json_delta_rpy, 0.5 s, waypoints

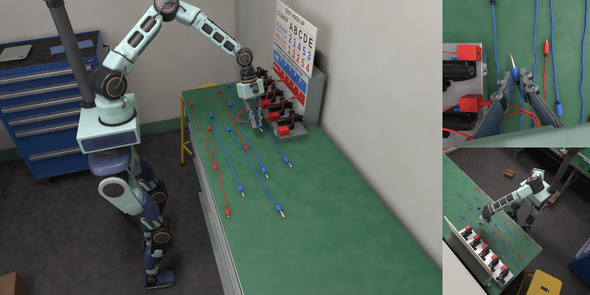R 586 -57 940, 8 -28 -96, -96 -27 0, 13. Base. Camera 218 -1159 1772, 14 76 -64, 97 -23 -6

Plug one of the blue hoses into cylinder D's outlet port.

{"arm": {"position": {"x": -2.4, "y": 42.7, "z": 44.3}, "rotation": {"roll": 0.0, "pitch": 0.2, "yaw": 32.8}, "grip": 0.00}}
